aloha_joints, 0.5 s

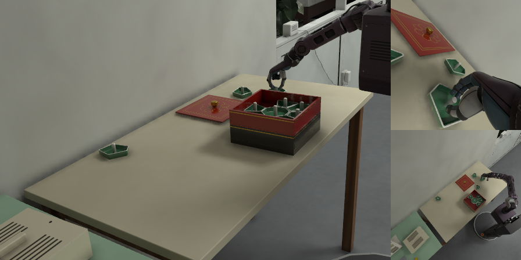R joints 89 42 -122 68 98 -20 6, 632 -238 38, 4 2 -100, 93 35 5, 19, tips 13 23 104, 20 55 105, 5 55 106, -8 34 55, -18 33 50. Torso joints 647. Base. Camera -498 1273 673, 68 -62 -40, -70 -71 -8
[1.553, 0.728, -2.128, 1.189, 1.706, -0.350, 0.113, 0.24, 0.013, 0.023, 0.104, 0.020, 0.055, 0.105, 0.005, 0.055, 0.106, -0.008, 0.034, 0.055, -0.018, 0.033, 0.050, 0.647, 0.000, 0.000, 0.000]

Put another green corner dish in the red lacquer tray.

[1.542, 0.724, -2.121, 1.177, 1.711, -0.346, 0.102, 0.11, 0.013, 0.028, 0.104, 0.020, 0.050, 0.105, 0.005, 0.049, 0.106, -0.008, 0.034, 0.055, -0.018, 0.033, 0.050, 0.647, 0.000, 0.000, 0.000]
